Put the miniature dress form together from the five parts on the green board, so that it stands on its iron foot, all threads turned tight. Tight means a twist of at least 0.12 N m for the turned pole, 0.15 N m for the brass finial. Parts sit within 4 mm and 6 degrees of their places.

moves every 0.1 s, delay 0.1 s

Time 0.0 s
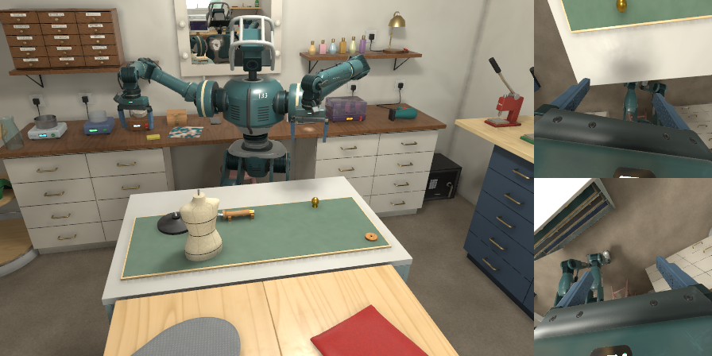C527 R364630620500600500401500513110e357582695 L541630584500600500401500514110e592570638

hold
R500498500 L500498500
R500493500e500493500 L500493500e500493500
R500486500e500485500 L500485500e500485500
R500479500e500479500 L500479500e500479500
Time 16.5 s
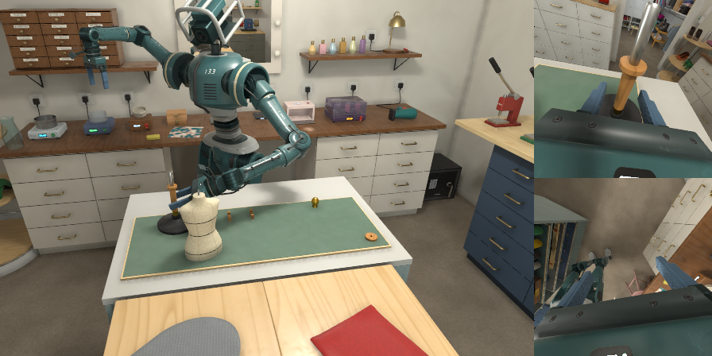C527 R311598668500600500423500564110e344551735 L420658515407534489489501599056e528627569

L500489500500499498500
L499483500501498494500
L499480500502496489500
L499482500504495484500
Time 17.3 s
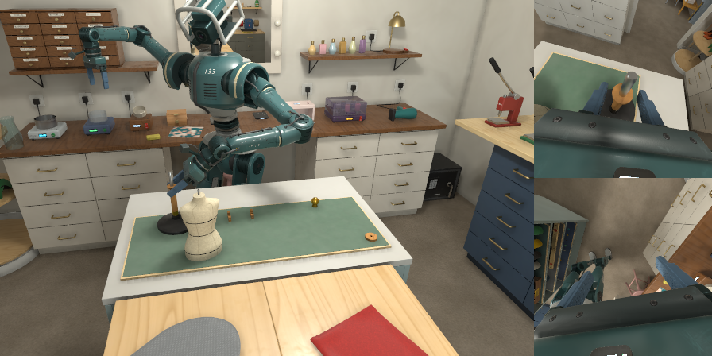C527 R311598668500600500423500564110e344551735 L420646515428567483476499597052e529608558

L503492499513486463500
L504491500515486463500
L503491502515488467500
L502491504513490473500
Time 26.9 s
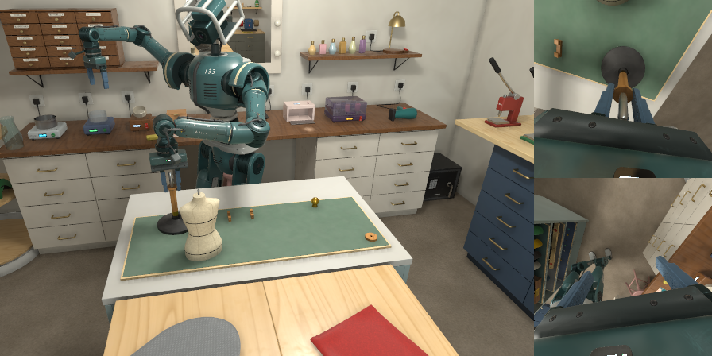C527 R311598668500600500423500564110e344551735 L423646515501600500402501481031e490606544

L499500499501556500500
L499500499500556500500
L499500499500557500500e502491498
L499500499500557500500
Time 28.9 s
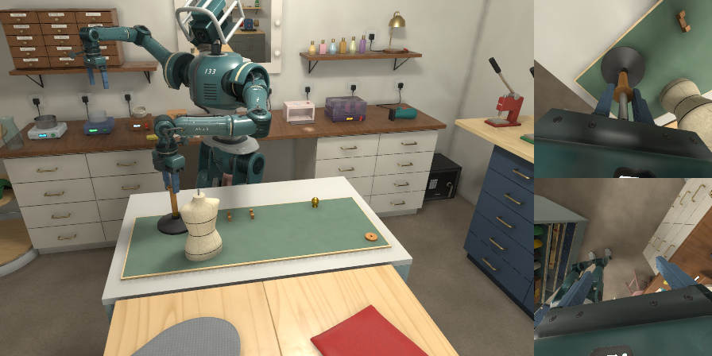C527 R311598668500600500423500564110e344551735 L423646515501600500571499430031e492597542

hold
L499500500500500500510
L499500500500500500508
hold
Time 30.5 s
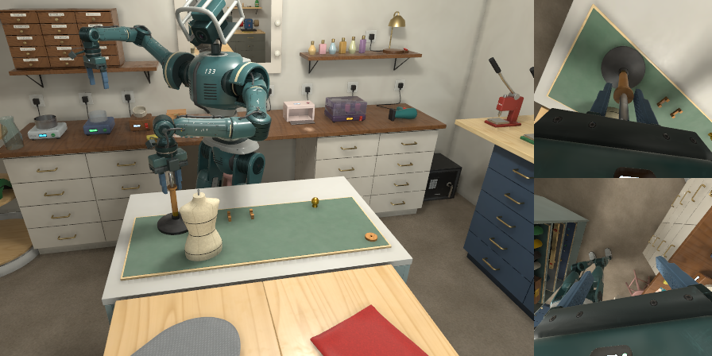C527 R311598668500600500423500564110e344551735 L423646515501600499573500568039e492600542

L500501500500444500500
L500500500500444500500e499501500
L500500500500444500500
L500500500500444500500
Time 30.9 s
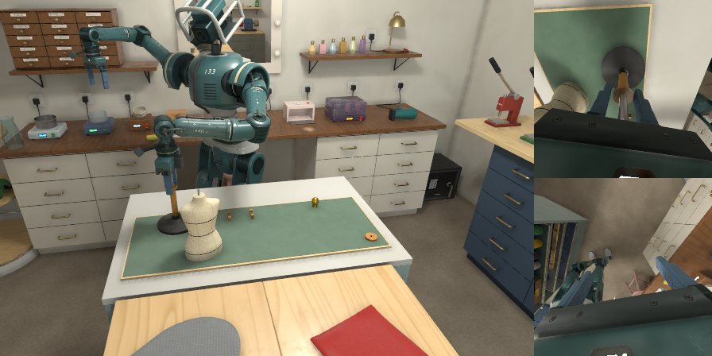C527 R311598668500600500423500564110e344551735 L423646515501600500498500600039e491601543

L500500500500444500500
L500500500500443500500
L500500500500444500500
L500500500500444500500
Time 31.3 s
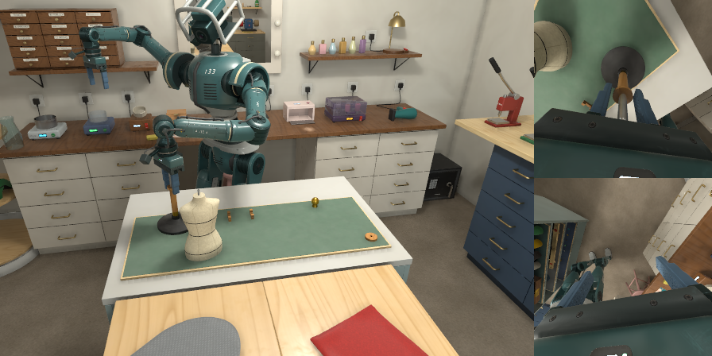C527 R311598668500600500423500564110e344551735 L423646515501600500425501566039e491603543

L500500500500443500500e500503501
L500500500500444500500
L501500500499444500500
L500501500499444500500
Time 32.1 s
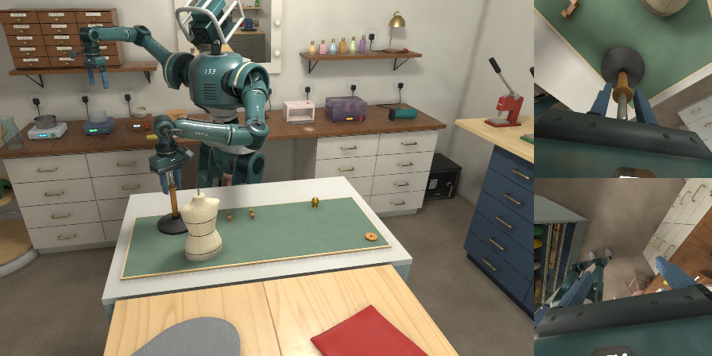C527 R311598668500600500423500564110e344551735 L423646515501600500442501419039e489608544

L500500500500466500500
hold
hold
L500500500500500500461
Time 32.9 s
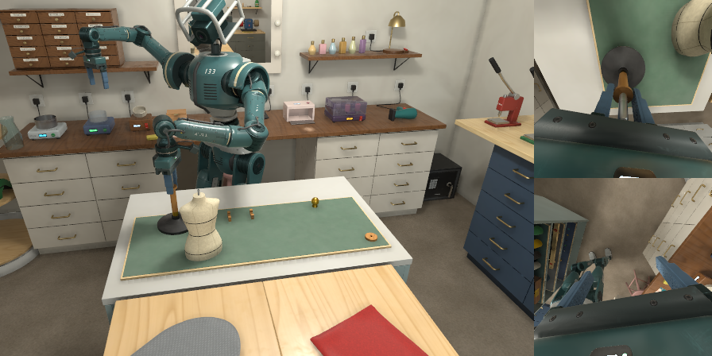C527 R311598668500600500423500564110e344551735 L423646515501600500489500401031e489610545

L500500500500523500500
L500500500500544500500
L500500499500555500500e503491497
L500500499500556500500
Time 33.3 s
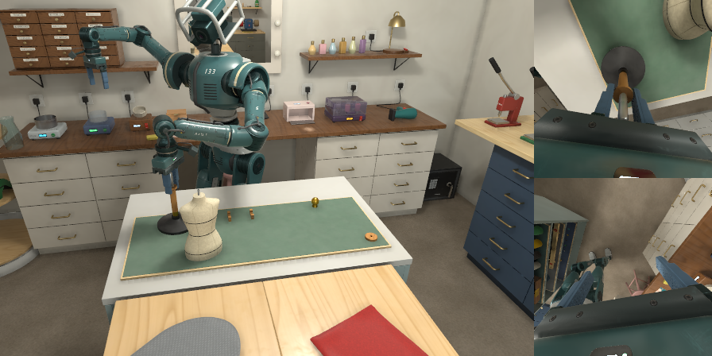C527 R311598668500600500423500564110e344551735 L423646515501600500457501410031e489609545

L500500499500557500500
L500500499500557500500
L500500499500557500500
L499500499500556500500
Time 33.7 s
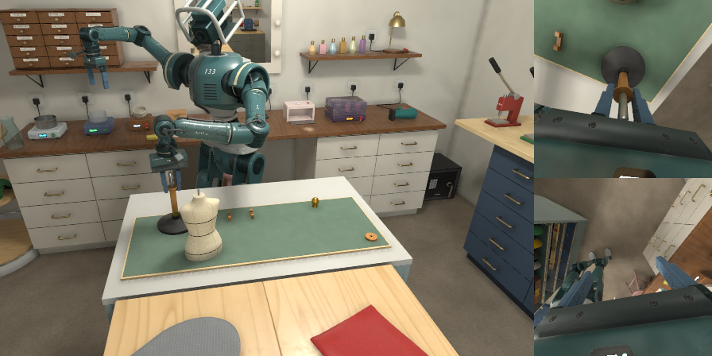C527 R311598668500600500423500564110e344551735 L423646515501600500404501471031e490606544

L499500499500557500500e501492498
L499500499501556500500
L499500499501557500500
L499500500500557500500
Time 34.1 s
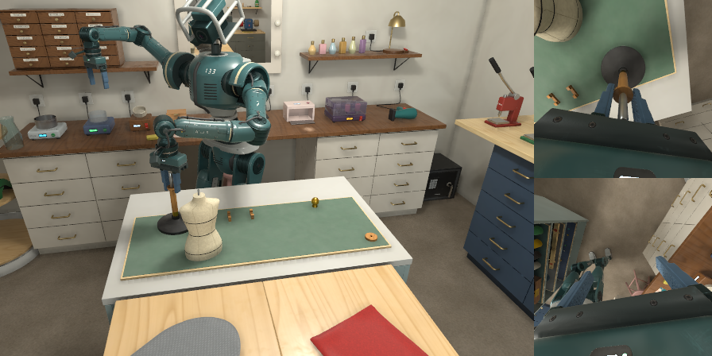C527 R311598668500600500423500564110e344551735 L423646515501600500414501551031e491604543

L499500500500557500500
L499500500500556500500
L499500500500556500500e502494499
L499500500500557500500
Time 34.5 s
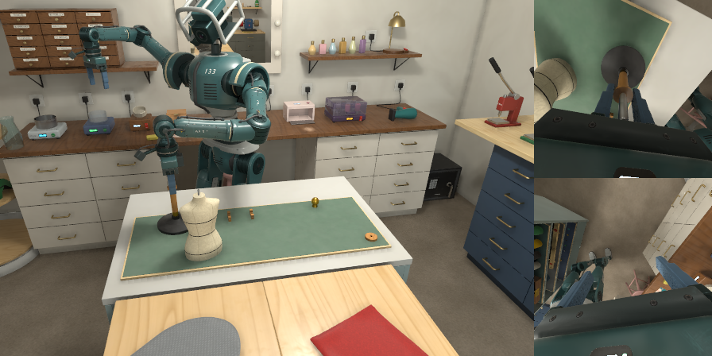C527 R311598668500600500423500564110e344551735 L423646515502600500481501598031e491602543

L499500500501557500500
L499500500501557500500
L499500500501556500500
L499500500501556500500e500495499
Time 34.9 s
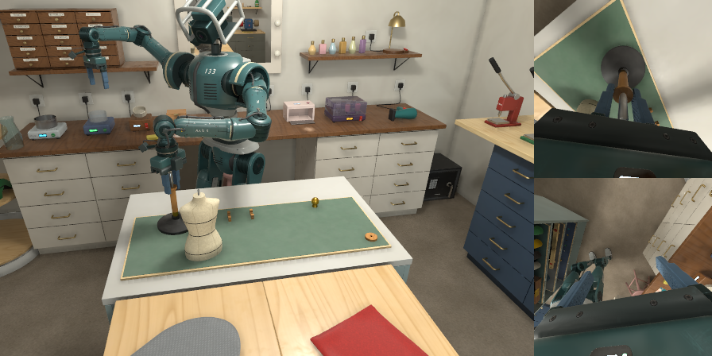C527 R311598668500600500423500564110e344551735 L423647515501600499560500580031e492600542

L499500500501556500500
L499500500500557500500
L499500500500557500500
L499500500500556500500
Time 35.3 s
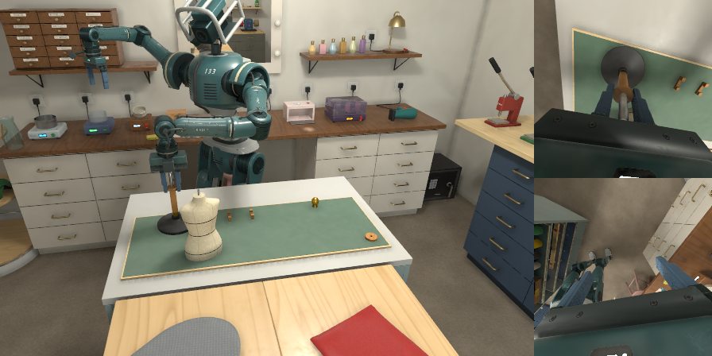C527 R311598668500600500423500564110e344551735 L423647515501600500600499509031e492599542

L499500500500556500500e500494499
L499500500500553500500
L500500500500534500500
hold
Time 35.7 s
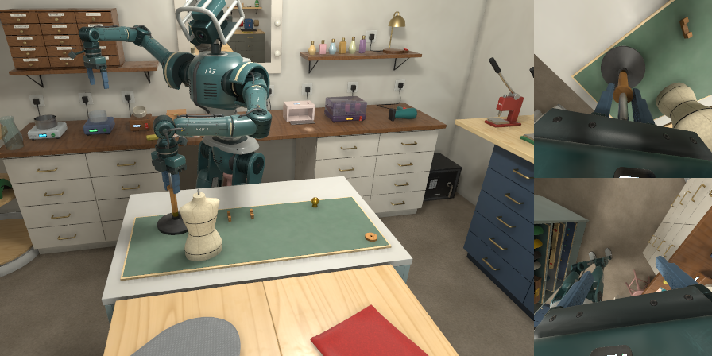C527 R311598668500600500423500564110e344550735 L423647515501600500575499434031e492597542

hold
hold
L499500500500500499510
L499500500500500499508
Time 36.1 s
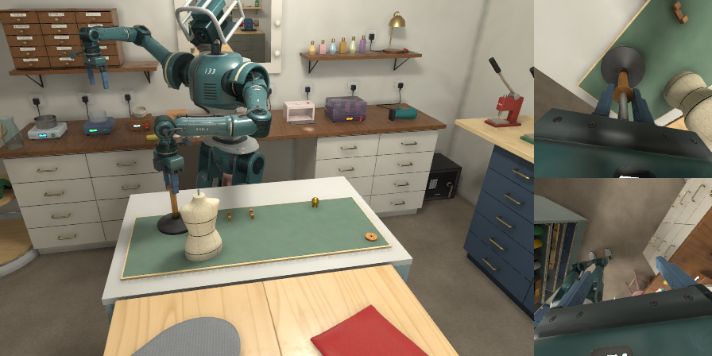C527 R311598668500600500423500564110e344551735 L423647515501600500567499426031e493597542

L500500500500500500500
hold
L501500500500487500500
L500500500500465500500
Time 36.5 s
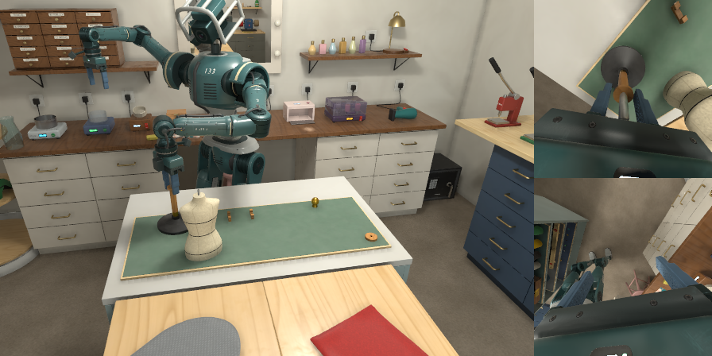C527 R311598668500600500423500564110e344551735 L423647515501600500567499426039e492597542

L500501500500450500500
L500501500500444500500
L500500500500443500500
L500500500500444500500e500501500
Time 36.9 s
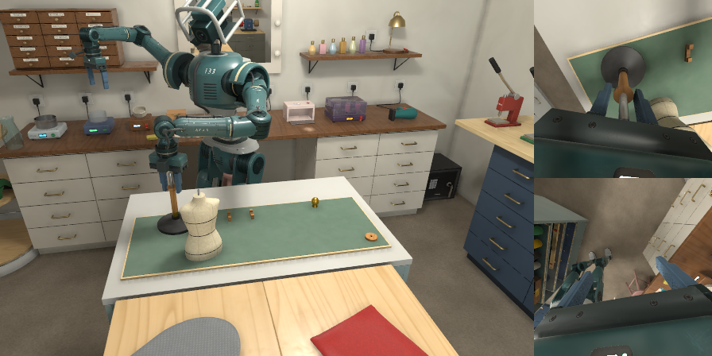C527 R311598668500600500423500564110e344550735 L423647515501600500596499471039e492599542

L500500500500444500500
L500500500500444499500
L500500500500444499500
L500500500499444500500
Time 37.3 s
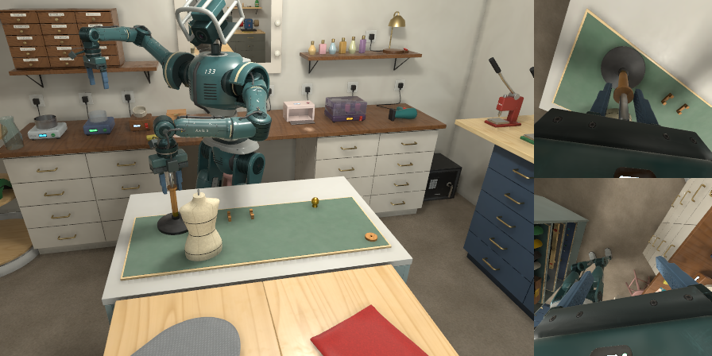C527 R311598668500600500423500564110e344551735 L423647515501600500580499560039e492600542

L500500500499443500500e500501500
L500500500500444500500
L500499500500443500500
L500500500500444500500
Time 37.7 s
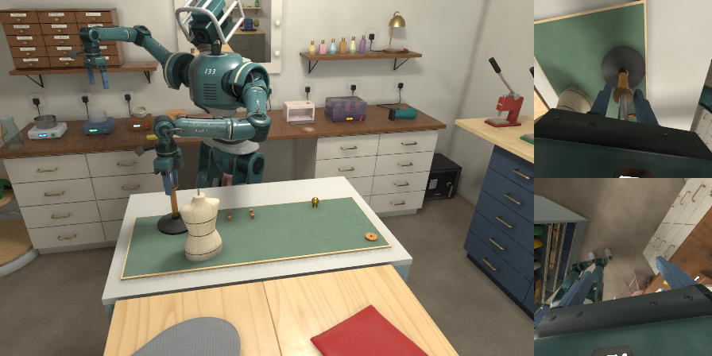C527 R311598668500600500423500564110e344551735 L423647514501600500509500600039e491601543

L500500500500444500500
L500501500500444500500
L500500500500444500500e500502501
L500500500500443500500
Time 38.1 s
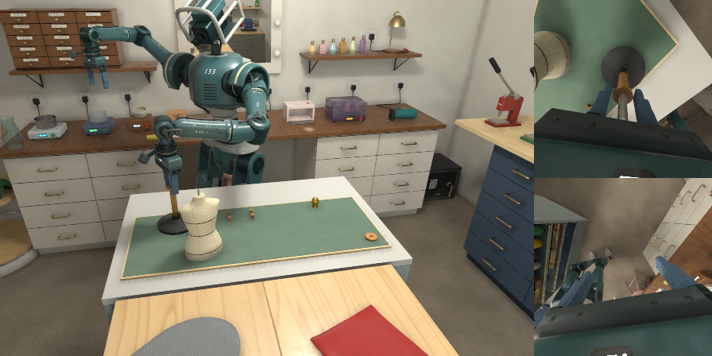C527 R311598668500600500423500564110e344551735 L423647515501600500433501574039e491603543

L500500500500443500500
L500501500500444500500
L500500500499444500500
L500500500499443500500
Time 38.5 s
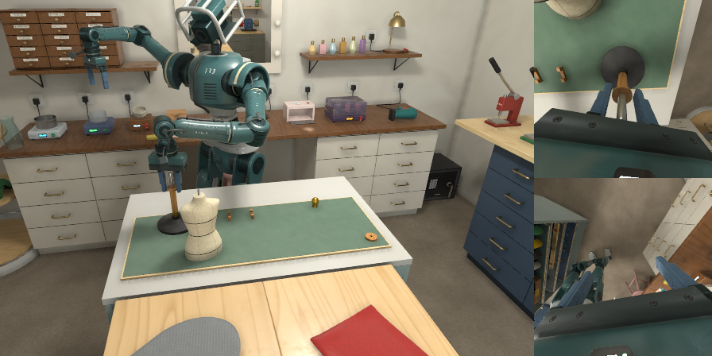C527 R311598668500600501423500564110e344550735 L423647515501600500400501500039e490605544

L500500500500444500500e499504501
L500500500500444500500
L500500500500443500500
L500500501500443500500
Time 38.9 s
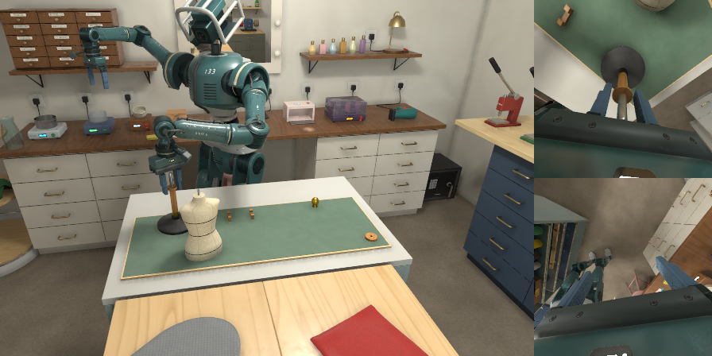C527 R311598668500600500423500564110e344551735 L423647514501600500433501426039e490607544

L500500500500456500500e499503501
L500500500500479500500
L500500499499494500500
L500500500
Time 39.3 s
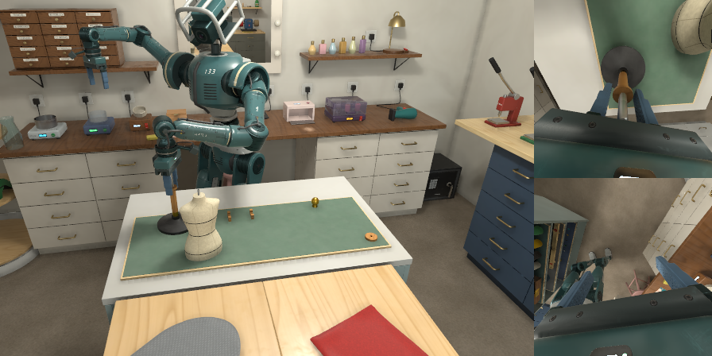C527 R311598668500600500423500564110e344551735 L423647515501600500488500401039e489609545

L500500500500500500461
hold
hold
hold
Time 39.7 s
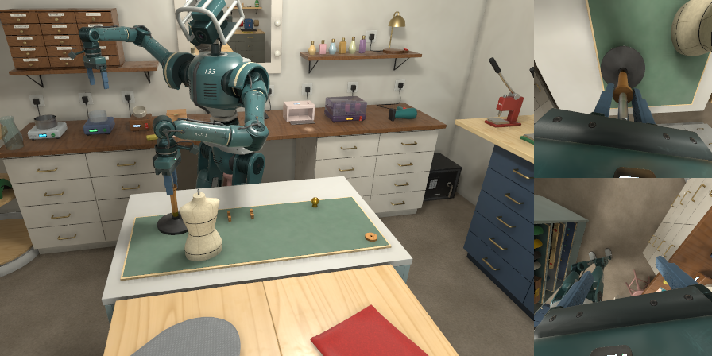C527 R311598668500600500423500564110e344551735 L423647515501600500489500401031e489609545

L500500500500513500500
L500500500500535500500
L500500500500551500500
L500500499500555500500
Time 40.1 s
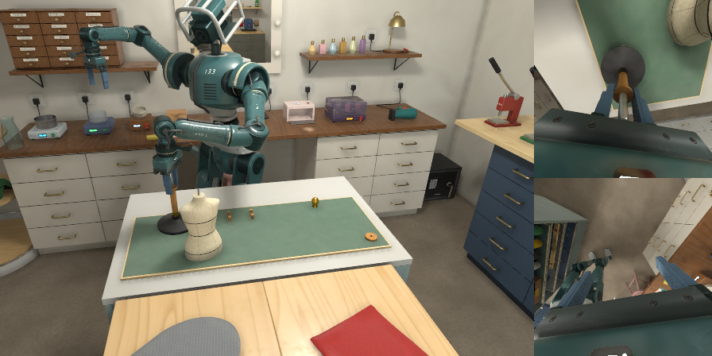C527 R311598668500600500423500564110e344551735 L423647515501600500466500406031e489609545

L500500499500556500500
L500500499500557500500e504492498
L500500499500556500500
L500500499500556500500
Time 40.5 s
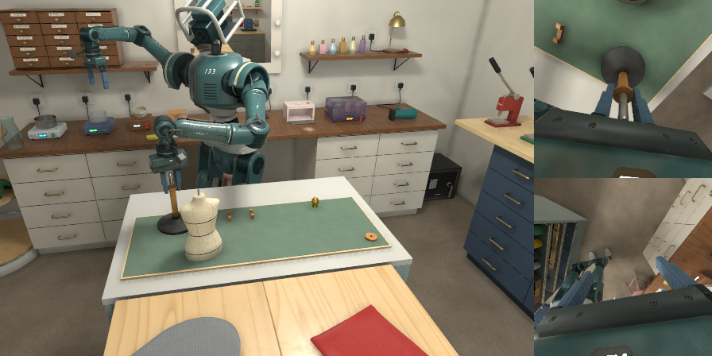C527 R311598668500600500423500564110e344551735 L423647515501600500407501462031e490606544

L500500499500556500500
L499500499500556500500
L499500499500557499500
L499500499500557499500e500492498
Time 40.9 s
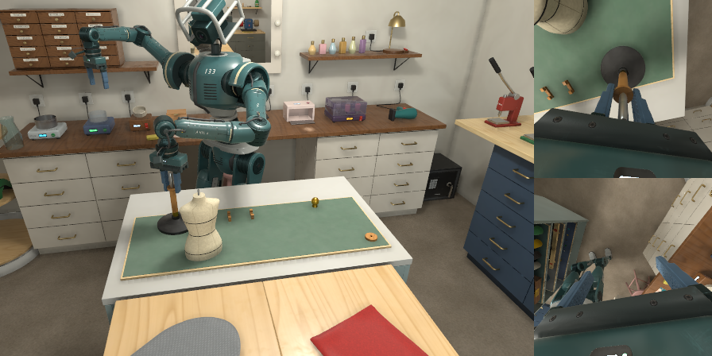C527 R311598668500600500423500564110e344551735 L423647515501600500409501542031e491604543

L499500499500557500500
L499500499500557500500
L499500500500556500500
L499500500500557500500
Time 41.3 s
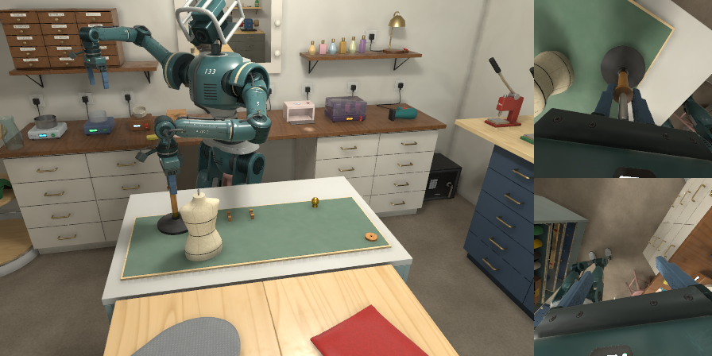C527 R311598668500600500423500564110e344551735 L423647515501600500471500596031e492602543

L499500500500557500500
L499500500500557500500e501494499
L499500500500556500500
L499500500500556500500
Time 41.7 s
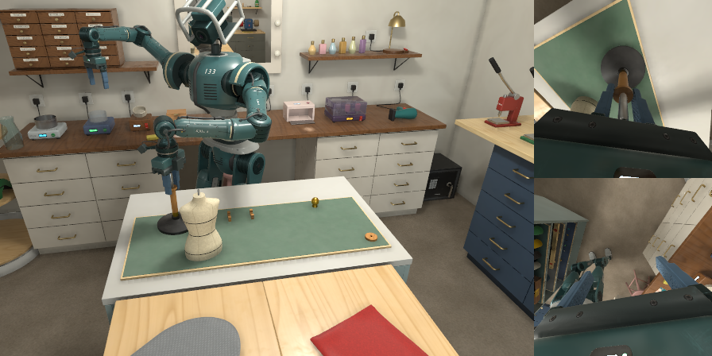C527 R311598668500600500423500564110e344551735 L423647515501600500552500586031e492600542

L499500500500557500500
L499500500500557500500
L499500501500557500500
L499500501500556500500e501494499
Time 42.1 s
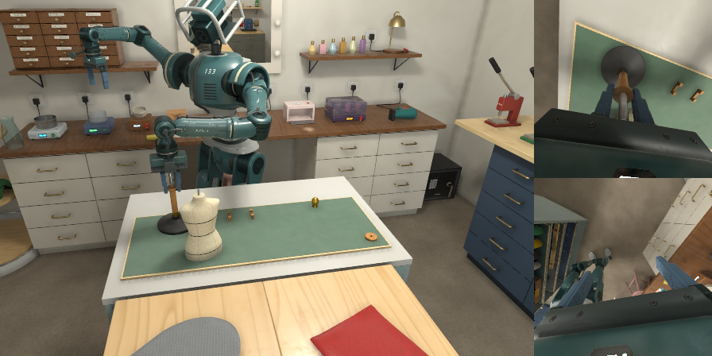C527 R311598668500600500423500564110e344551735 L423647514501600500598499519031e492599542

L499500501500556500500
L500500501500556500500
L500500500500544500500
L500500500500523499500
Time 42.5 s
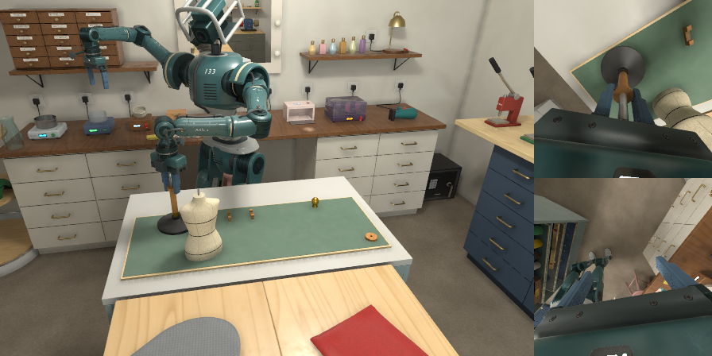C527 R311598668500600500423500564110e344551735 L423647515501600500580499441031e493598542

hold
hold
L500500500500500500510
L500500500500500500508
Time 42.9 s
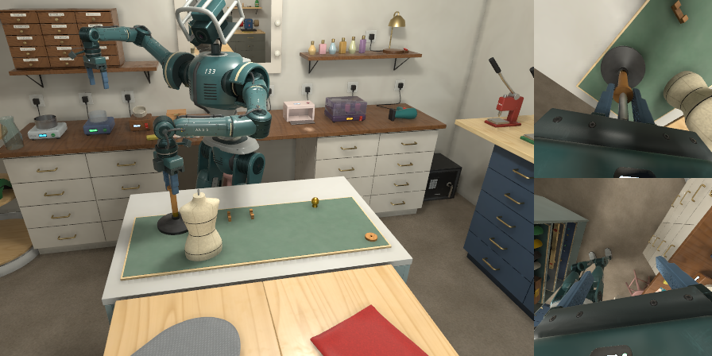C527 R311598668500600500423500564110e344551735 L423647515501600500567499426031e492597542

hold
hold
L500500500500496500500
L500500500500478500500
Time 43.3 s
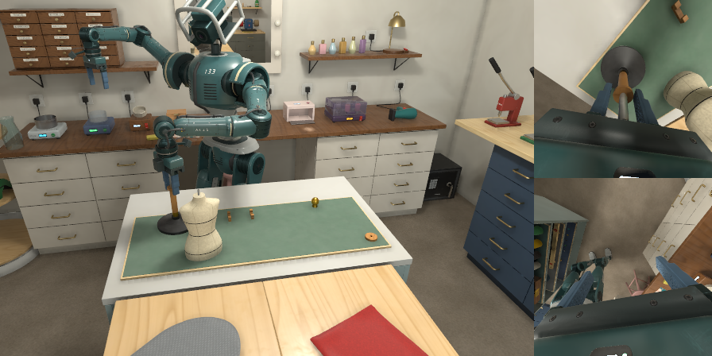C527 R311598668500600500423500564110e344551735 L423647515501600500567499425039e492598542

L500500500500459500500
L500500500500450500500
L500500500500448499500e499500500
L500500500500447499500
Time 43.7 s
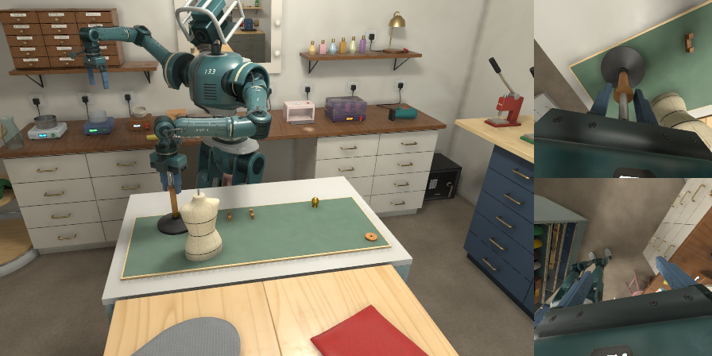C527 R311598668500600500423500564110e344551735 L423647515501600500594499466039e492599542

L500500500500447500500
L500500500500447500500
L501501500500448500500
L500500500499448500500
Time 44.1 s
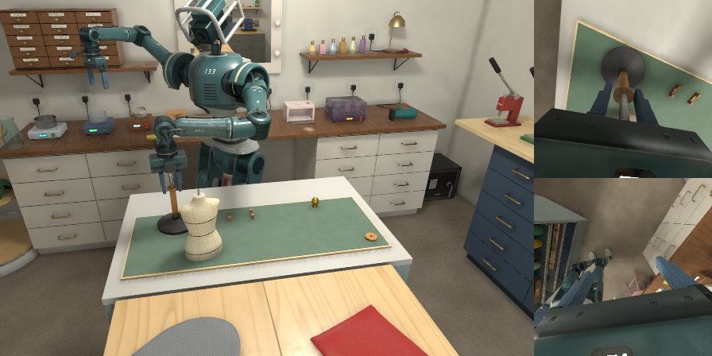C527 R311598668500600500423500564110e344551735 L423647515501600500590499543039e492600542

L500500500499447500500e500501500
L500500500500448500500
L500500500500447500500
L500500500500448500500
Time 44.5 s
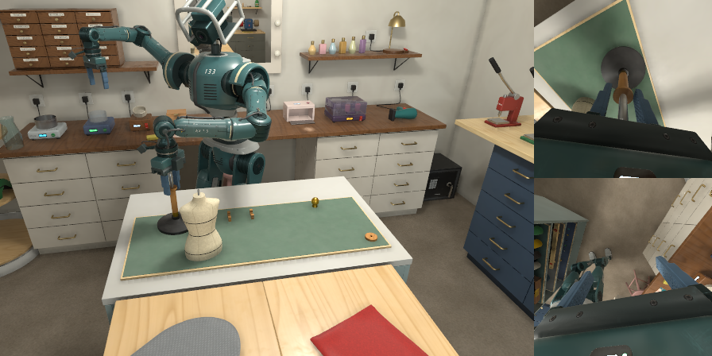C527 R311598668500600500423500564110e344551735 L423647515501600499535500594039e492601542

L500500500500448500500
L500500500500448500500
L500500500500448500500e499500500
L500500500500447500500
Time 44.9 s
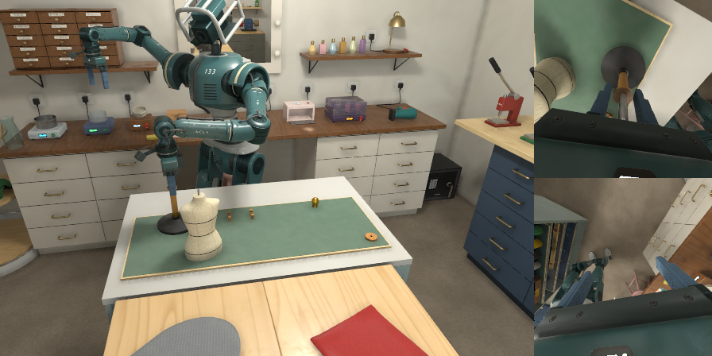C527 R311598668500600500423500564110e344551735 L423647515501600500459501591039e491603543

L500500500500447500500
L500500500500448500500
L500500500500448500500
L500500500500448500500
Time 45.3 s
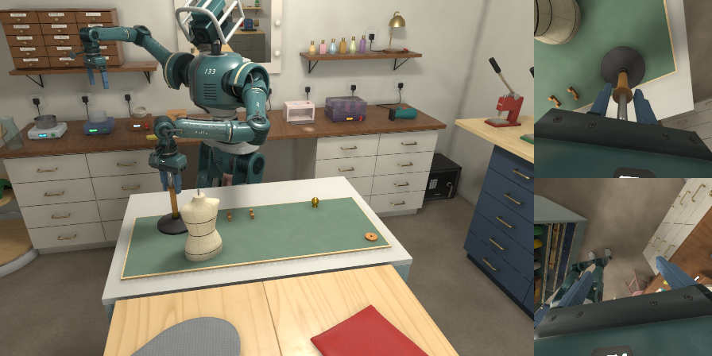C527 R311598668500600500423500564110e344551735 L423647515501600500407501536039e491604543

L500500500500447500500
L500500500499447500500
L500501500499448500500e500503501
L500500500500448500500
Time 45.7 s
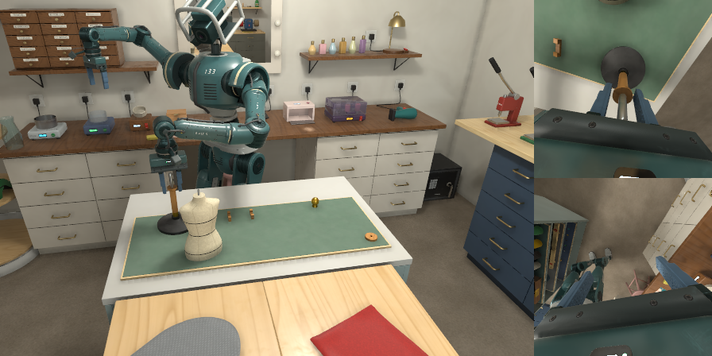C527 R311598668500600500423500564110e344551735 L423647515501600500408501460039e490607544

L500500500500447500500
L500500500500448500500
L500500500500451500500
L500500500500469500500
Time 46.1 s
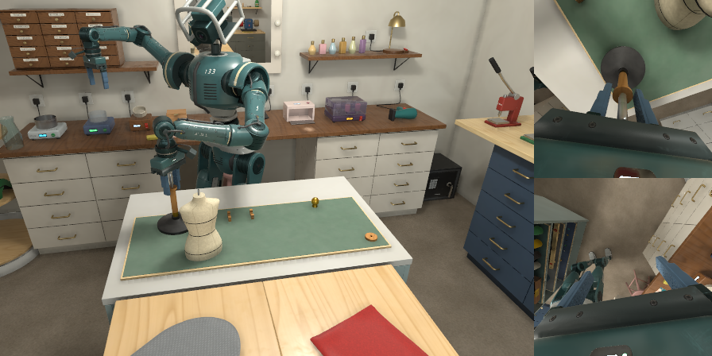C527 R311598668500600500423500564110e344551735 L423647515501600500462501408039e489609544

hold
L500500500499498500500
L500500500499500500461
hold
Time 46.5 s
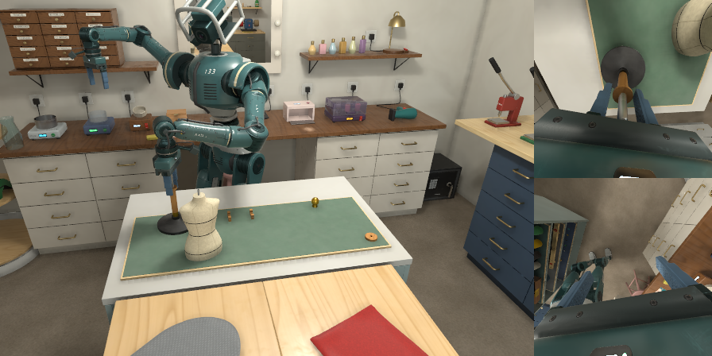C527 R311598668500600500423500564110e344551735 L423647515501600500489500401039e489610545

hold
hold
L500500500500504500500
L500500500500523500500e502494498
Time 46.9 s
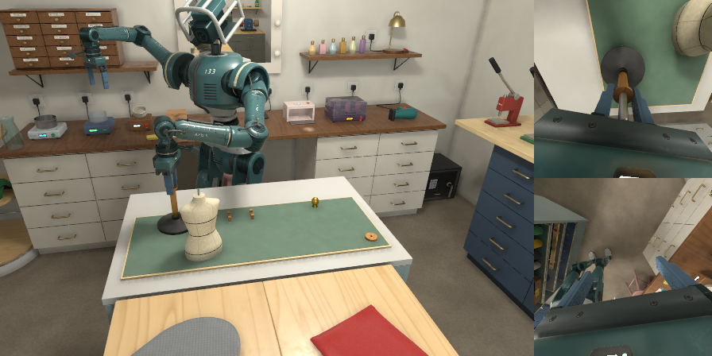C527 R311598668500600500423500564110e344551735 L423647515501600500489500401031e489610545

L500500500501544500500
L500500500501554500500
L500500500500556500500
L500500500501557500500
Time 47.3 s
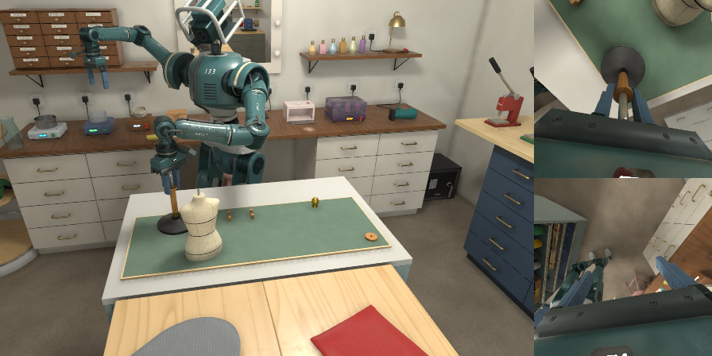C527 R311598668500600500423500564110e344551735 L423647515501600500439500420031e490608544

L500500499501557499500
L500500499500557499500e501492498
L500500499500556499500
L500500499500556499500
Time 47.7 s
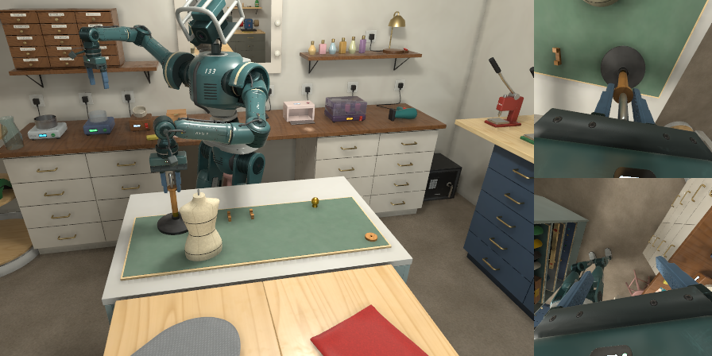C527 R311598668500600500423500564110e344551735 L423647515501600500400501492031e491605544

L500500499500556500500
L499500499500557500500
L499500499500557499500e499493498
L499500499500556500500
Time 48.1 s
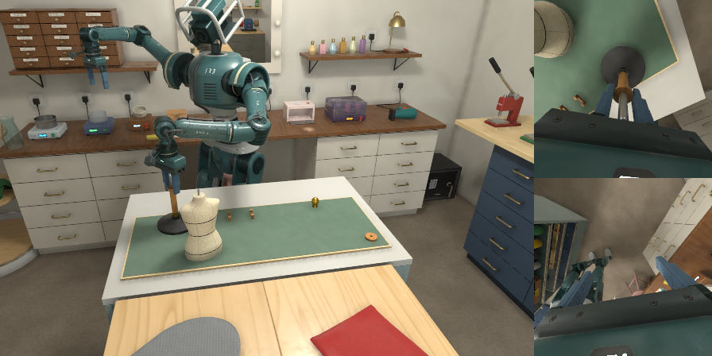C527 R311598668500600500423500564110e344551735 L423647515501600500427501568031e491604543

L499500500500556500500
L499500500500556500500
L499500500500557500500
L499500500500557500500
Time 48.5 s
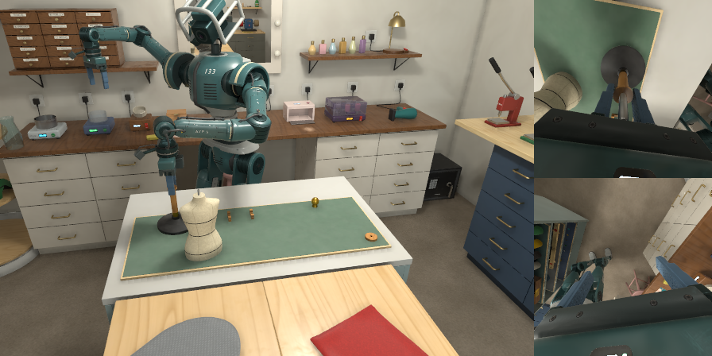C527 R311598668500600500423500564110e344551735 L423647515501600500491500600031e492602543

L499500500500557500500e501494499
L499500500500557500500
L499500500500557500500
L499500500501556500500
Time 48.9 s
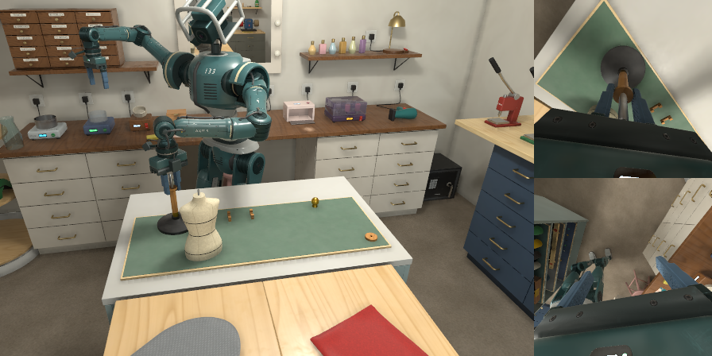C527 R311598668500600501423500564110e344550735 L423647515501600500575499566031e492600542

L499500500501557500500
L499500500500557500500
L499500500500557500500e501494499
L499500500500557500500
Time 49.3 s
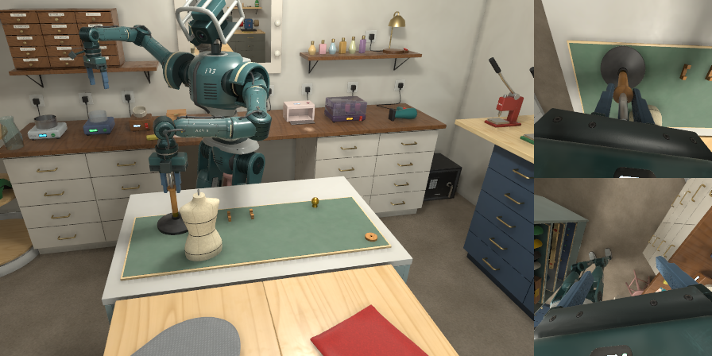C527 R311598668500600500423500564110e344550735 L423647515501600500599499488031e492599542

L500500500500553500500
L500500500500533500500
L500500500500513500500
hold
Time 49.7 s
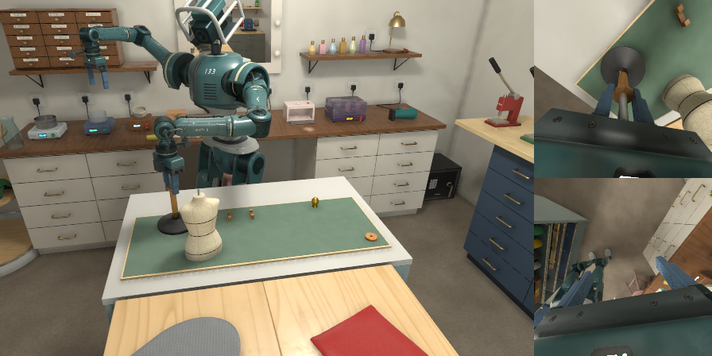C527 R311598668500600500423500564110e344551735 L423647515501600500569499427031e492597542

hold
L500500500500499500510
L500500500500500500508
hold
